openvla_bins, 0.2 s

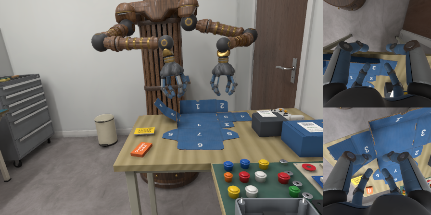R 82 -75 1160, 21 95 21, 39 12 -91, 50, tips 0 -35 179, 35 0 179, 0 35 178, -35 0 178. L 382 -99 1284, 8 95 30, 73 -26 63, 74, tips 0 48 178, 46 0 178, 0 -45 178, -47 0 178. Base. Camera 440, -8 -95 -31

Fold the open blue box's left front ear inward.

132 137 126 133 99 133 66 128 128 128 128 128 128 128 128 128 128 128 128 131 135 137 128 127 127 87 128 125 127 123 128 127 128 133 127 132 128 127 128 128 128
